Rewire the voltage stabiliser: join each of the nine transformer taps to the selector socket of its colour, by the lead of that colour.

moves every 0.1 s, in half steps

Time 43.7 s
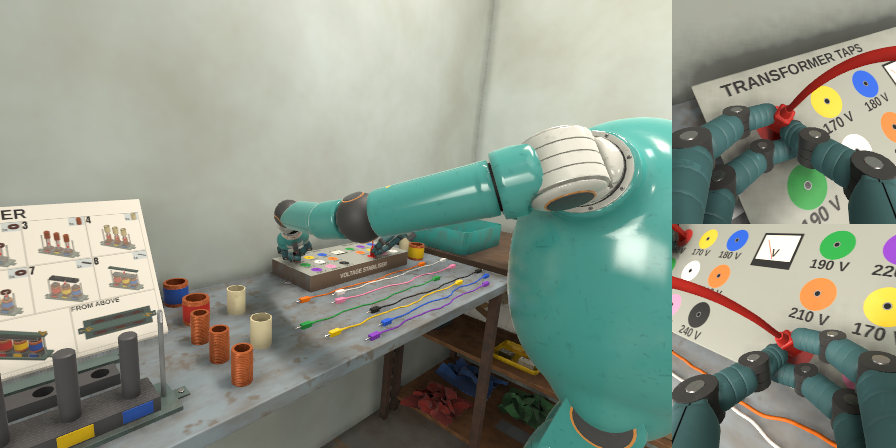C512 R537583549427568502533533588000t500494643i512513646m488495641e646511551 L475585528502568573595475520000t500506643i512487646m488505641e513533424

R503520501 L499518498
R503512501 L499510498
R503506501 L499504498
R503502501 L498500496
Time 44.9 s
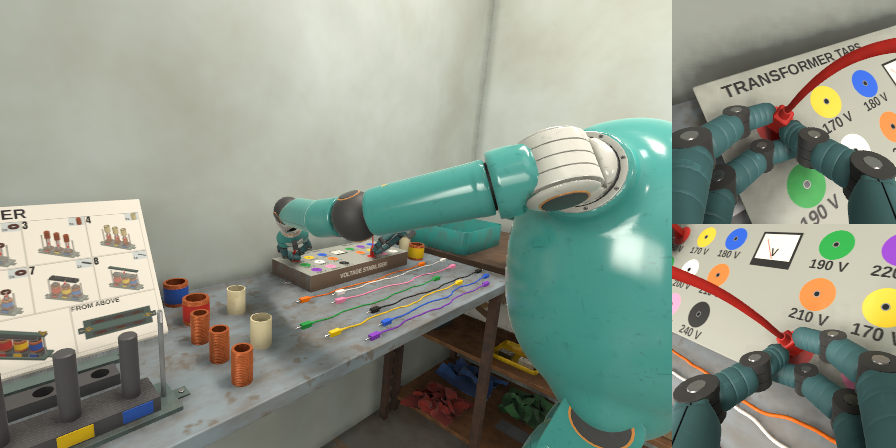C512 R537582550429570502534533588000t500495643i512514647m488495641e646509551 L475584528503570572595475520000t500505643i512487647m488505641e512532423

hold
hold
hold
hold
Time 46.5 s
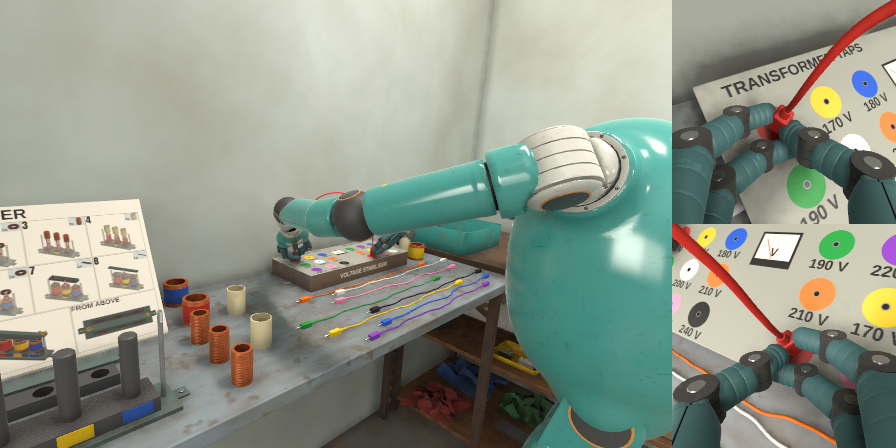C512 R537582550429570501534533588000t500495643i512514647m488495641e646509551 L475584528503570572595475520000t500505643i512487647m488505641e512532423

hold
hold
hold
hold
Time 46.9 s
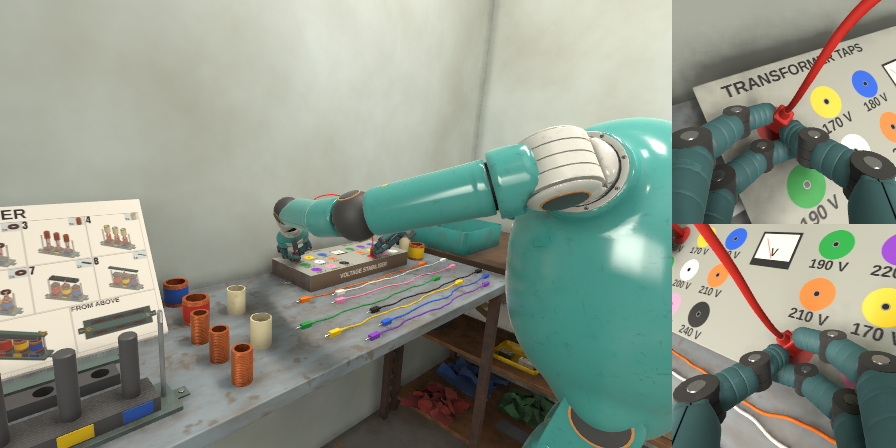C512 R537582550429570501534533588000t500495643i512514647m488495641e646509551 L475584528503570572595475520000t500505643i512487647m488505641e512532423

hold
hold
hold
hold
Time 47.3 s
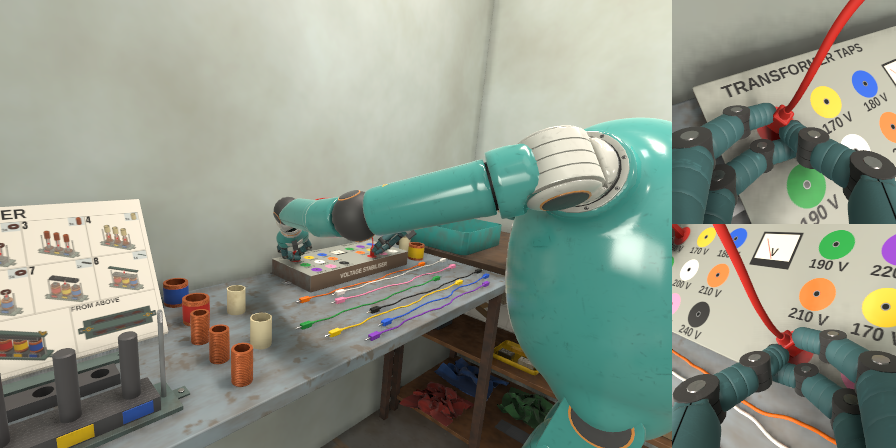C512 R537582550429570501534533588000t500495643i512514647m488495641e646509551 L475584528503570572595475520000t500505643i512487647m488505641e512532423

hold
hold
hold
hold
R503510501 L499508498t500472481i500534481
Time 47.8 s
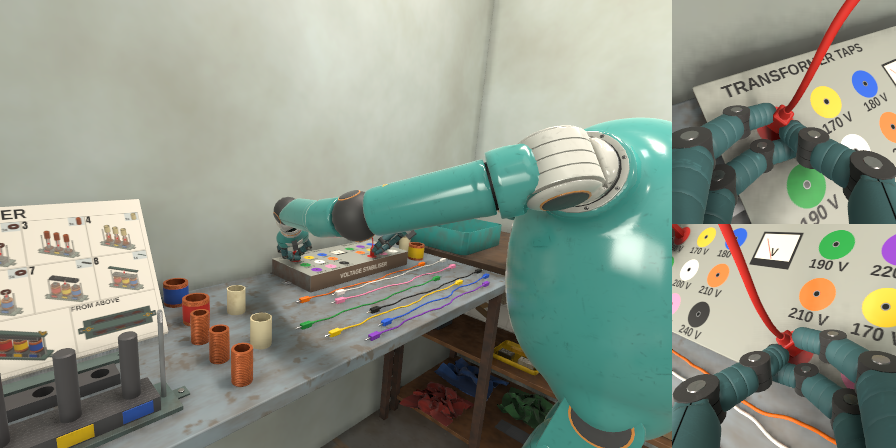C512 R537582550429570501534533588000t500495643i512514647m488495641e646509551 L475584528503570572595475520000t500505643i512487647m488505641e512532423

R503520501t500523486i500475487m500488492 L501518497t500478486i500526487m500512493
R504516500t500508496i500491497m500496498 L500516496t500492496i500509497m500504498
R504512500t500499500i500501500m500501500 L499510498t500501500i500499500m500499500
R503508501t500498500i500502500m500502500 L499506498t500502500i500498500m500498500
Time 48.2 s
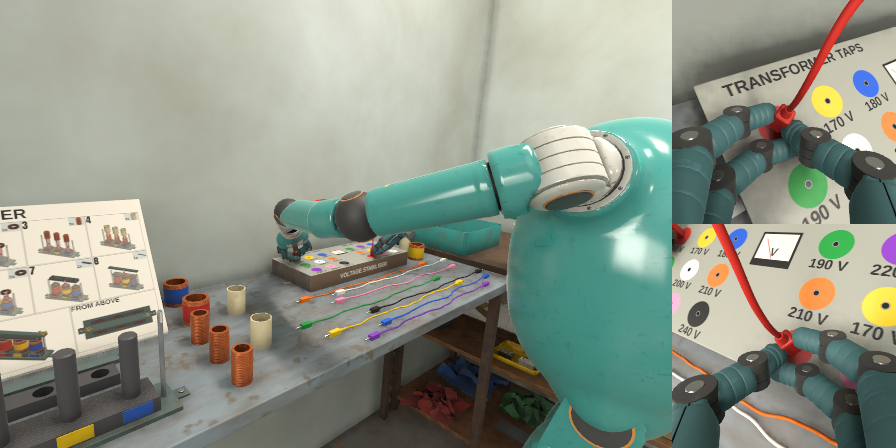C512 R537583550428569502534533588000t500493644i512514647m488496642e646510551 L475585528503569572595475520000t500508643i512486647m488504642e513533423

R500502500t500498499i500504500m500503499 L500500500t500502500i500496500m500497500
R498488501t500497499i500504500m500504500 L500492500t500503499i500496499m500496500
R500484500t500494501i500505500m500514503e500484500 L502488499t500505501i500495499m500485503
R509478500t500493502i500503500m500516505e508478502 L502480490t500506501i500499499m500484504
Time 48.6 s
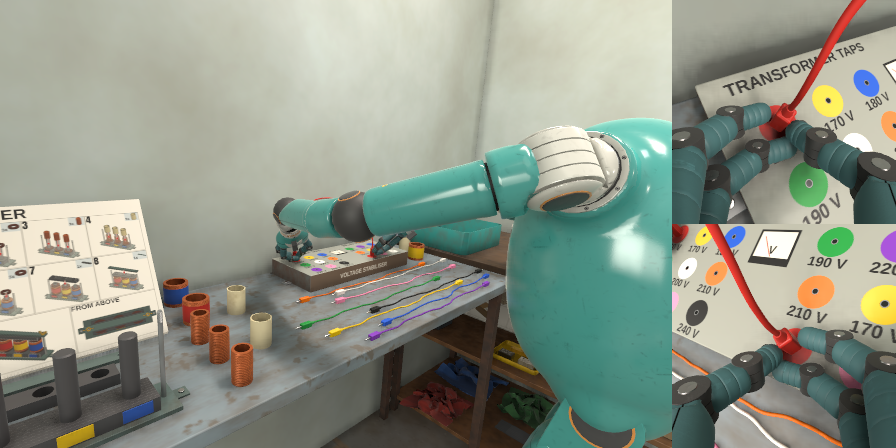C512 R537583550429570502534533588003t500489643i512519647m488501642e646509551 L475584527503569572595475520003t500511643i512482647m488500642e512532423

R518468500499500498500t500494502i500499500m500514504e519472506 L502470483498500501500t500506502i500501500m500485504
R529456498503496489500t500496501i500497500m500509502e519452506 L507456474491504505500m500491503
R533446498509492482500m500505501e513436502 L511446469481506508500
R535448497512488476500i500498500 L515448469474508511500i500501500m500497501
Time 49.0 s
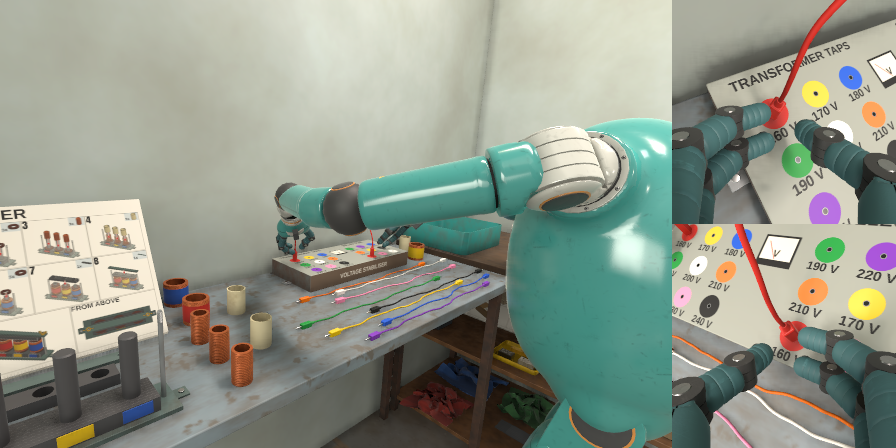C512 R543573549434575502534528590016t500483645i512518647m488515646e650499552 L476575522502574567596480519016t500517645i512483647m488485646e507527416

R535460497511486469500 L521458471471510513500
R538466498512486467500 L527464470469512514500t500501500
R539468497513486468500 L530468471469512514500
R543472495513484468500 L532472467469510514500
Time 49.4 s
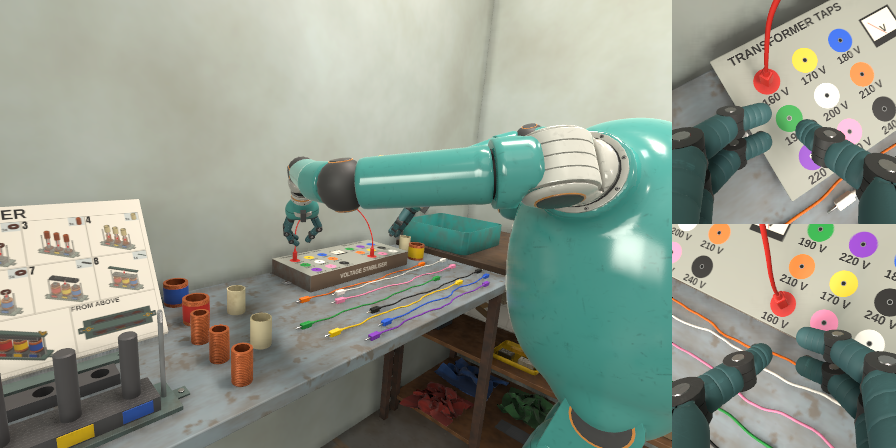C512 R551566549452588503529512595016t500483645i512517647m488516646e649489551 L481568515498587549599494514017t500517645i512483647m488484646e505516415

R545476494513484468500 L538476464469510514500
R547480495513486468500 L539480463469510514500e498458505
R552484495514486467500 L544482463469512514500
R554490496514486467500 L546488460469512514500
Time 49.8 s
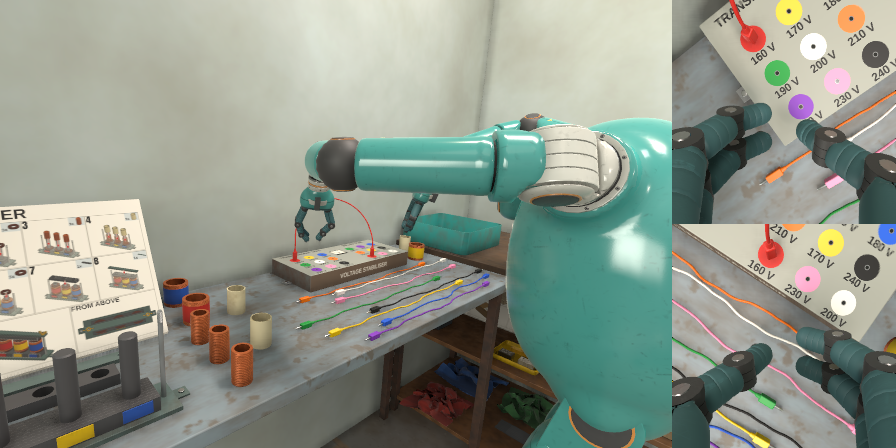C512 R562562548473596508518497598016t500483645i512517647m488516646e649482549 L490563507491595529600508506017t500518645i512483647m488484646e504508416

R555494493513486468500e492470489 L550494458468510512500
R557496492513486468500 L552494457469510514500
R560496493513486468500 L555496455469510514500
R564504493513486468500 L559504453469510514500
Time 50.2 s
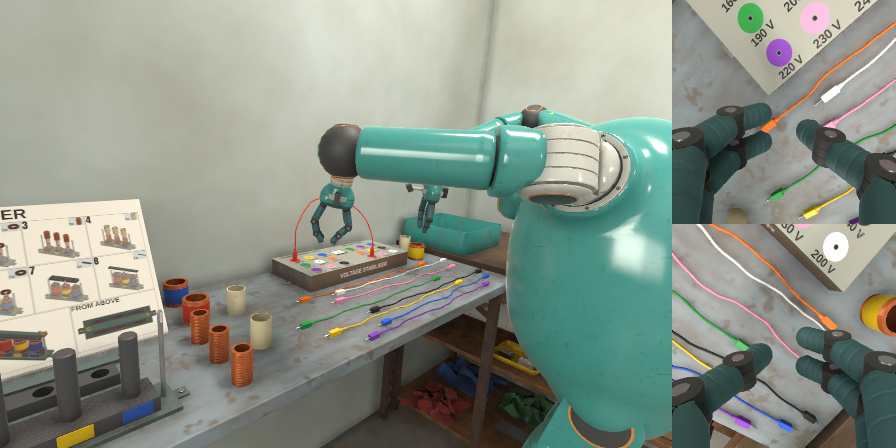C512 R576561547494599516505484599016t500483645i512517647m488516646e648477547 L501562496482598507598519495017t500518645i512483647m488484646e505503417

R566508492514486467500 L561506452469512514500
R568512491514484467500 L562510451469512514500
R570516490513484468500 L563514448468510512500
R570518492513486468500 L566518449468510512500e513488534
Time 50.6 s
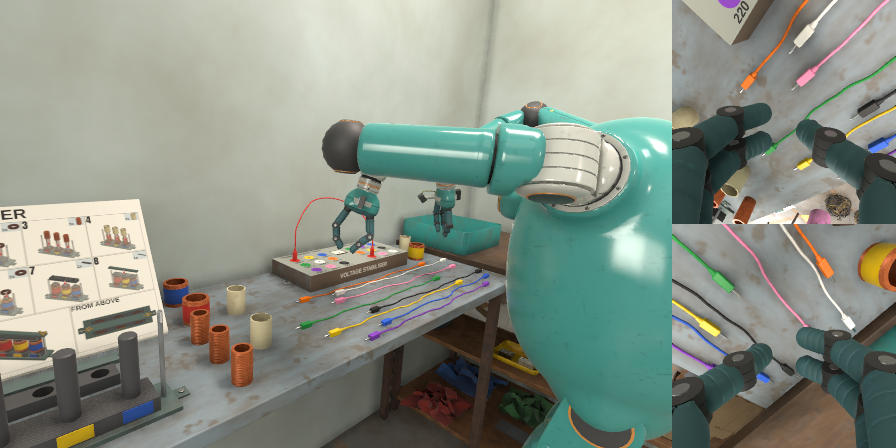C512 R591563545514595527489475596016t500483645i512517647m488516646e647475546 L514564485471595487595527482017t500518645i512483647m488484646e507501422

R573524493513486468500e486494494 L568524448469510514500e520468542
R575530492513486468500 L571530446469510514500e527458551
R574534490514486470500 L569534446471510513500e533468557
R573544488514486467500 L569542446468510512500e542480566
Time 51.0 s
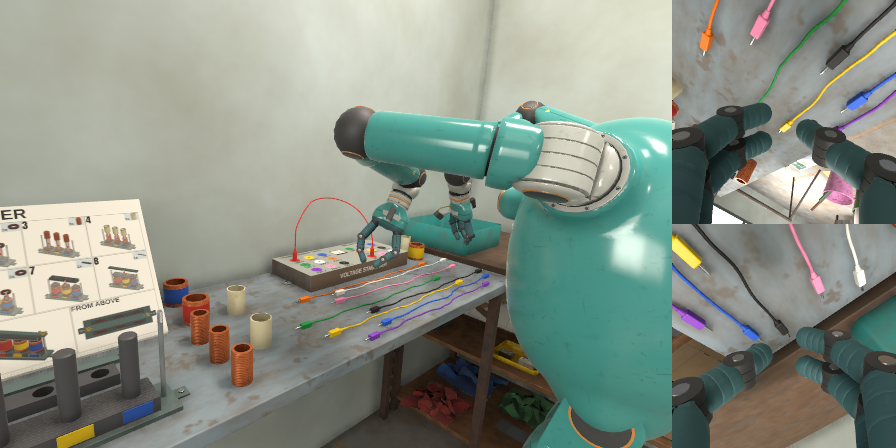C512 R607569544532587538473470591016t500483645i512517647m488516646e644475545 L528570473459586470589531468017t500518645i512483647m488484646e512494432

R570550490514486470500 L563548448471510513500e551488575
R557556492511488474500 L553554459473510512500e550512569
R546560494508490477500 L543558466478508509500e540540554
R528548497506494486500 L525548480487504505500
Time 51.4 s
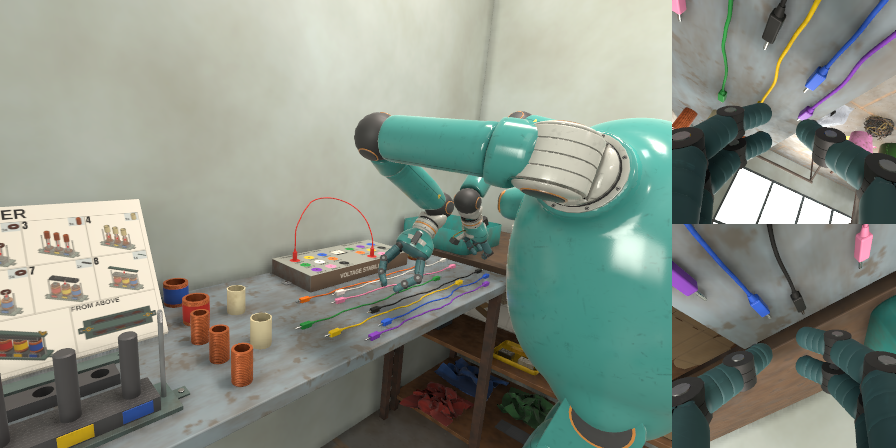C512 R621581542544575549458469585016t500483645i512517647m488516646e636483545 L539581463449574457584532455017t500518645i512483647m488484646e522497446

R512536498 L510536490
R504520498 L503522496
hold
hold
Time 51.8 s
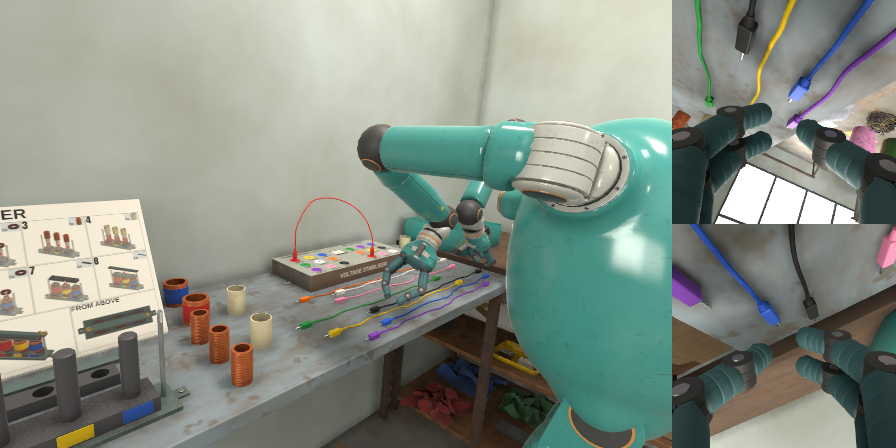C512 R622586542546573550457469585016t500483645i512517647m488516646e633487545 L541586461448573456583531454017t500518645i512483647m488484646e523501448

hold
R506510503 L497508495500498500500
R513518507 L493518486
R519530510500502500500 L490532481500498500500
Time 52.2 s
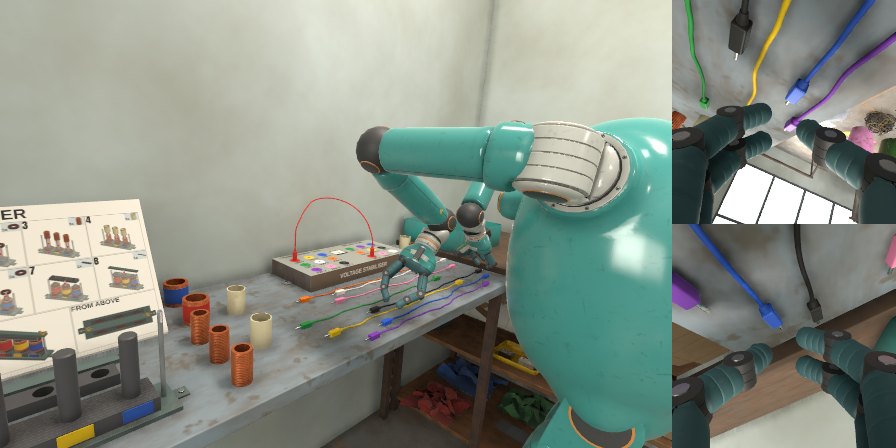C512 R624588543546573550457469585016t500483645i512517647m488516646e634489545 L540589459449573455584531455017t500518645i512483647m488484646e523502447

R522538511 L489540479
R518542509501502502500 L491542482503498501500
R510536506501502502500 L494536489
R504526503 L497526495500498500500
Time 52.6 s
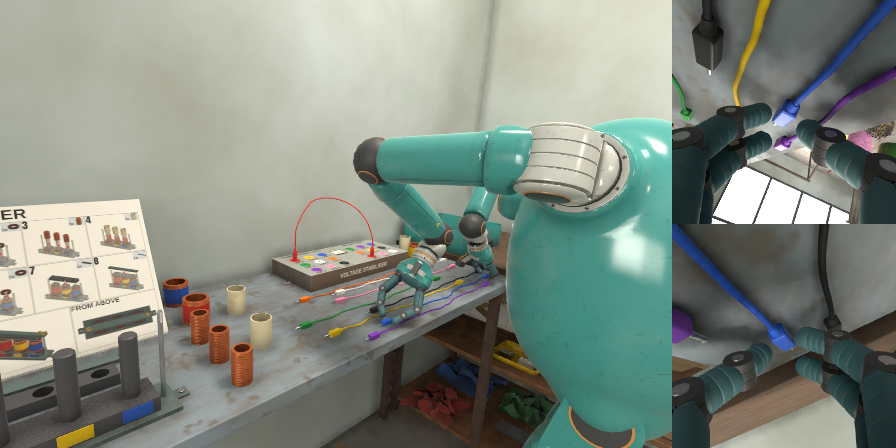C512 R627596545546573550459468585016t500483645i512517647m488516646e635495547 L538597456449573455584532456017t500517645i512483647m488484646e521508446

R501516502t500504500i500496500m500497500 L499518498t500497500i500505500m500504500
R500510500i500495500m500496501 L498512501t500497501m500505500
R498510501t500503501i500495500 L496512502i500505500
Rt500502501i500495500m500495500 Lt500499502i500506500m500505500
